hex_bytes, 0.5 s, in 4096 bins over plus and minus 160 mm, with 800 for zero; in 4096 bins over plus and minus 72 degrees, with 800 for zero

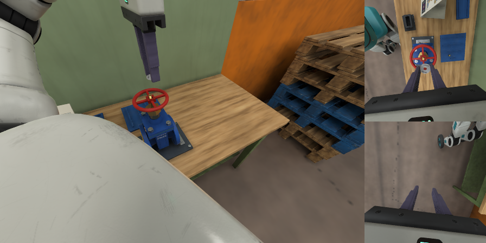R 650 198 -219, 0 100 0, -44 0 90, 45. L -87 174 338, -2 100 2, -54 -3 84, 33. Base. Head 40 49. Camera 1325, 0 75 66, 100 0 0

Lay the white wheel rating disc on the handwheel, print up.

800800800800800800A5180C7E08B5800800800C01800800800800800
